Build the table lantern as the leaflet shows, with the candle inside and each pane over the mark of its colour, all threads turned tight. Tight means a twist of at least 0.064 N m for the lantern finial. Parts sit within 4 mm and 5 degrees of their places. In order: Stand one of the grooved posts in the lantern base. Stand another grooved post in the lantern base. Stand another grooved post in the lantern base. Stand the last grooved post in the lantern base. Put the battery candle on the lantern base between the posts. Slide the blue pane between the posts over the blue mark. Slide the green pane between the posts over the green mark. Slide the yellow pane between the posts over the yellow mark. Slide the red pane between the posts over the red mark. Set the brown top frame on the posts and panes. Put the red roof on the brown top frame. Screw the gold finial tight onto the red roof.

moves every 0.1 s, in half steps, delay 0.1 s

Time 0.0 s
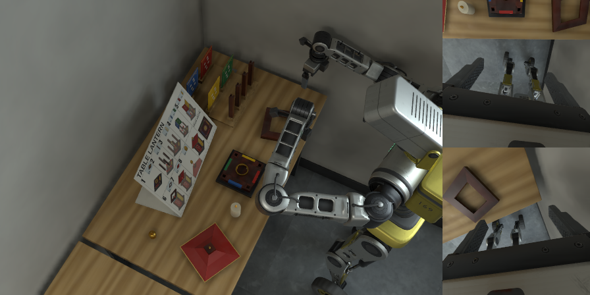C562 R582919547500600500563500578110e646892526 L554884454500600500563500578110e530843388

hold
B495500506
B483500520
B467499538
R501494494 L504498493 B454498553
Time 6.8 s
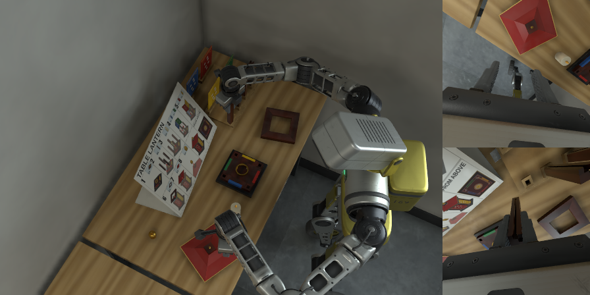C562 R500925508500600500578500563018e567886527 L498908374500600500509500600059e541855316

R489484378500578500500e452486467
R489486378498580499500e450484462
R488488380497580501500e448488452
R487494382499580502500e453504437
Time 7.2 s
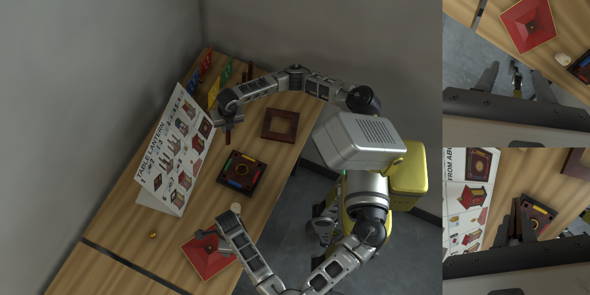C562 R498922482500600500600500510018e556883518 L498908374500600500509500600059e541855316

R489502387500576500500e459516426
R492514409500560500500e470520434
R494526437500542500500e486520453
R496530467499524502500
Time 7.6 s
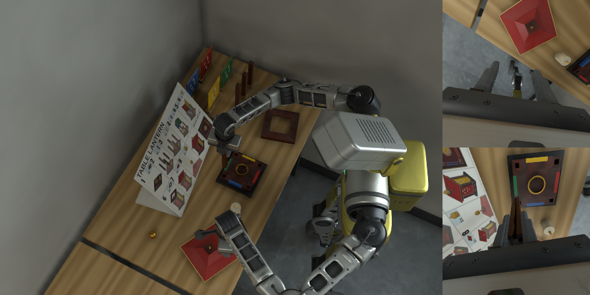C562 R496924460500600500593500462018e549887504 L498908374500600500509500600059e541855316

R499528488
R500518500
hold
hold
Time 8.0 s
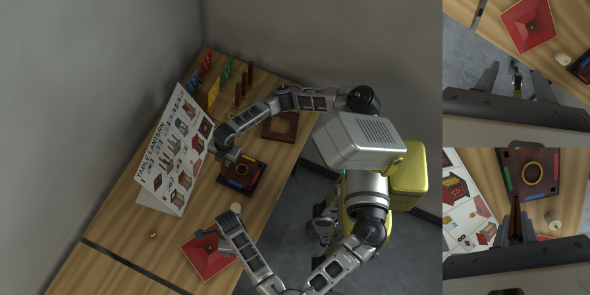C562 R495929458499600500590501456018e550889503 L498908374500600500509500600059e541855316

hold
R500502500
R502504501498502499500
R502506501
R500508500
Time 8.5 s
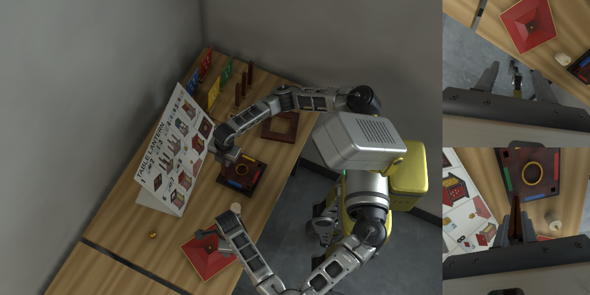C562 R495929458500600499589500455018e550889503 L498908374500600500509500600059e541855316

R500512500
R500512500
R500510500
R500512500
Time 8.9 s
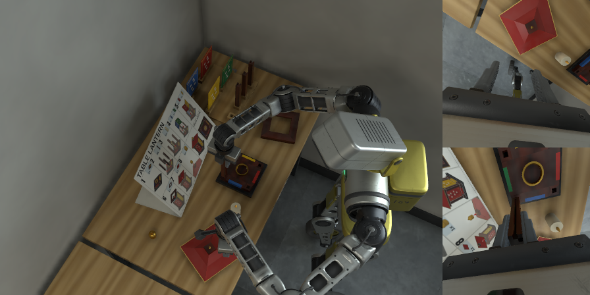C562 R495932458499600499589500455018e551890503 L498908374500600500509500600059e541855316

R500512500
R500512500
R500508500
hold
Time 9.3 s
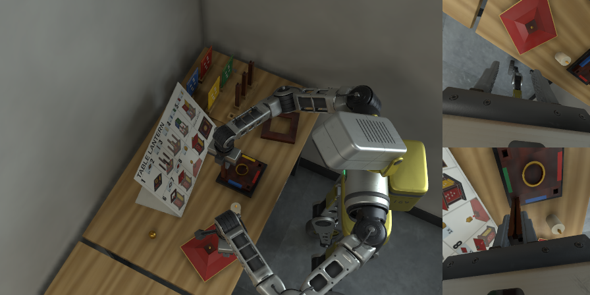C562 R495934458500600499589500455018e551891503 L498908374500600500509500600059e541855316

hold
R500502500500500500523
hold
hold
hold
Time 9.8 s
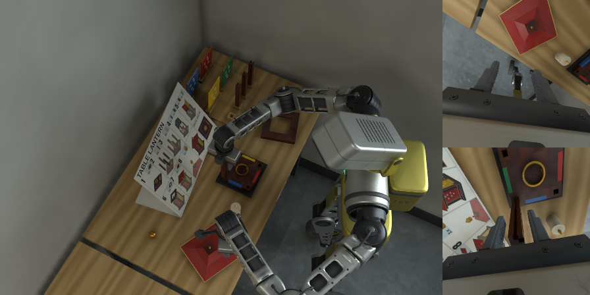C562 R495934458500600499589500455041e551891503 L498908374500600500509500600059e541855316

R501496498
R500474500
R500448500
R500424500
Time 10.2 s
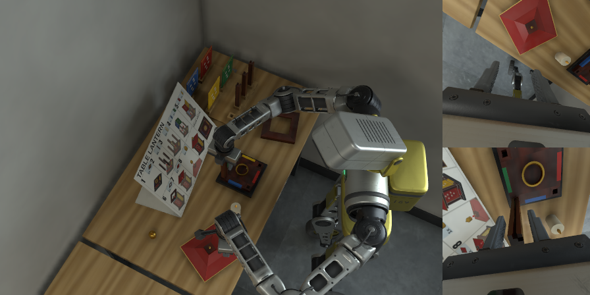C562 R495931458500600499589500455041e550889503 L498908374500600500509500600059e541855316

R501412503e478462505
R502422519
R505444543501500498504e498462535
R512464571e517456564
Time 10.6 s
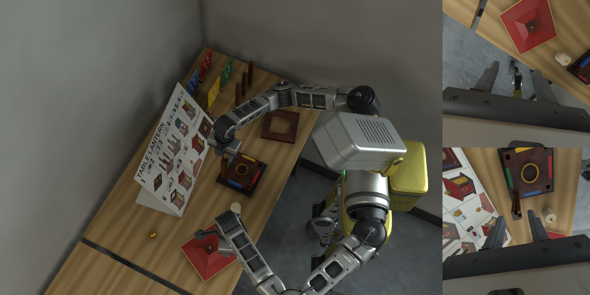C562 R496914460499600499589500455042e548882507 L498908374500600500509500600059e541855316

R515478595e531450585
R518490607e546466583
R517498609e552482571
R517500609
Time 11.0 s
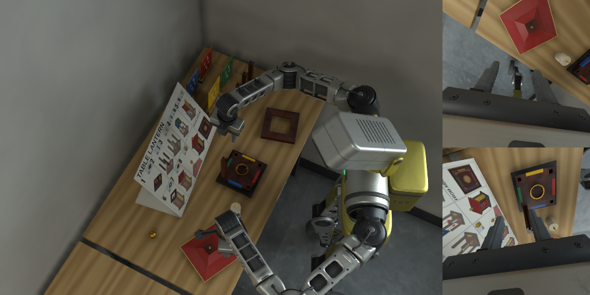C562 R499910481500600499589500455045e557874524 L498908374500600500509500600059e541855316

R517502609
R520504608
R517504609
R517504609
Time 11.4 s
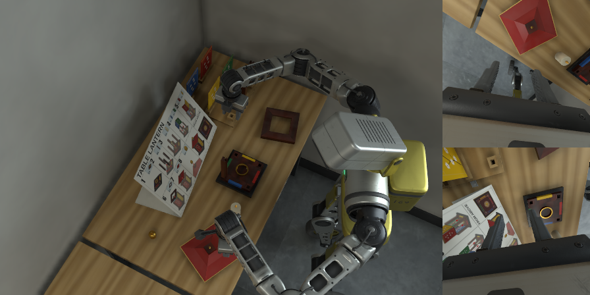C562 R503911504500600499589500455045e568872535 L498908374500600500509500600059e541855316

R517504609503498499500
R518510607
R517516605
R516524593e533486519
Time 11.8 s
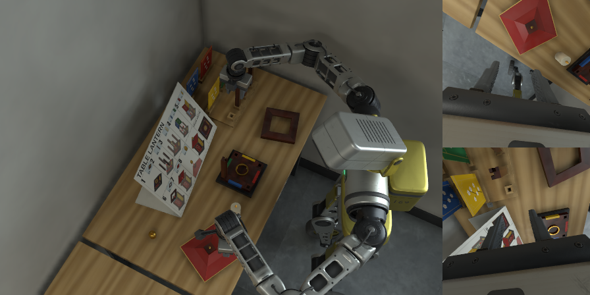C562 R507912527500600500590500456045e578870540 L498908374500600500509500600059e541855316

R513534573
R505544543
R503546517
R499530502
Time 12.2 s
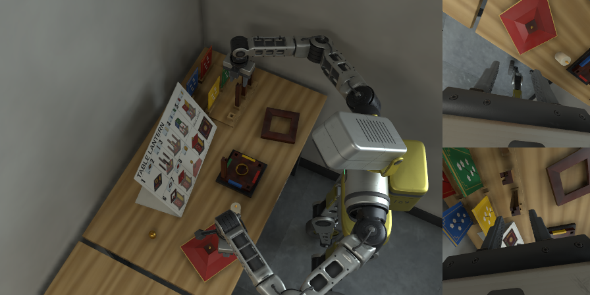C562 R509920541500600500590499456045e581870542 L498908374500600500509500600059e541855316

R500510500
hold
hold
R501520498
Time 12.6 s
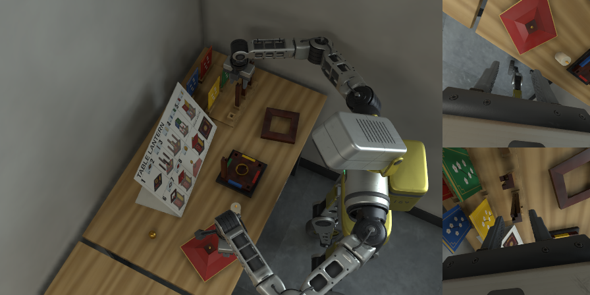C562 R509922541500600500590500456045e581870542 L498908374500600500509500600059e541855316

R501542498499502502500
R501554498
R500550500
R498540499
